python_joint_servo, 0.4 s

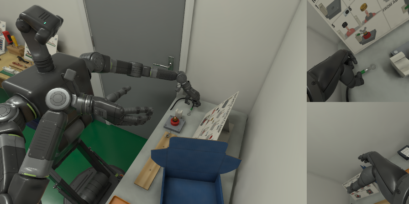R joints 79 36 -47 135 -141 82 -33, 424 -16 565, 40 90 -13, 90 -42 -14, 96, tips 15 -12 123, 21 106 124, 4 106 125, -13 107 122, -28 104 102. L joints 18 57 -10 58 75 -49 -30, 460 606 50, -1 0 -100, -100 1 1, 16, tips 17 -25 107, 17 -68 107, 6 -43 75, -10 -40 66, -21 -39 59. Torso joints 385. Base. Camera 678 -413 962, -34 67 -66, 89 45 0
right.servo_j([1.377, 0.630, -0.822, 2.362, -2.458, 1.426, -0.571])
right.gripper.move(0.096)
right.move_thumb(0.015, -0.012, 0.123)
right.move_index(0.021, 0.106, 0.124)
right.move_middle(0.004, 0.106, 0.125)
right.move_ring(-0.013, 0.107, 0.122)
right.move_little(-0.028, 0.104, 0.102)
left.servo_j([0.311, 0.988, -0.166, 1.011, 1.306, -0.856, -0.522])
left.gripper.move(0.016)
left.move_thumb(0.017, -0.025, 0.107)
left.move_index(0.017, -0.068, 0.107)
left.move_middle(0.006, -0.043, 0.075)
left.move_ring(-0.010, -0.040, 0.066)
left.move_little(-0.021, -0.039, 0.059)
torso.move(0.385)
base.move(0.000, 0.000, 0.000)

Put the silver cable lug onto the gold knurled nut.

right.servo_j([1.377, 0.629, -0.823, 2.362, -2.459, 1.427, -0.571])
left.servo_j([0.320, 0.969, -0.169, 0.976, 1.310, -0.844, -0.556])
left.gripper.move(0.012)
left.move_thumb(0.017, -0.027, 0.107)
left.move_index(0.017, -0.066, 0.107)
left.move_middle(0.006, -0.044, 0.075)
left.move_little(-0.021, -0.038, 0.059)
